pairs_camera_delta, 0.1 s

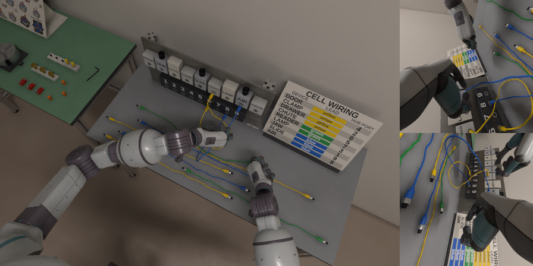R 294 146 1195, 62 -17 76, -56 -78 28, 7, tips 24 39 133, 26 77 135, 8 55 93. L 81 -20 1160, 21 -44 87, -97 -23 12, 6, tips 24 -39 134, 26 -77 135, 9 -54 91. Base. Camera 1279, 0 -42 -91

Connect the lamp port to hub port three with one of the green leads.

R: position x=-5 y=-4 z=+9 rotation rx=-0.1 ry=+2.5 rz=+4.1 grip=+1 thumb thumb_x=+0 thumb_y=+0 thumb_z=+0 index index_x=-1 index_y=+0 index_z=+0 middle middle_x=+0 middle_y=+0 middle_z=+0 | L: position x=-50 y=-7 z=+19 rotation rx=+0.0 ry=-3.4 rz=-8.1 grip=+1 thumb thumb_x=+0 thumb_y=+0 thumb_z=+0 index index_x=+0 index_y=+0 index_z=+0 middle middle_x=+0 middle_y=+0 middle_z=+1 | base forward=+0 left=+0 turn_left=+0.0
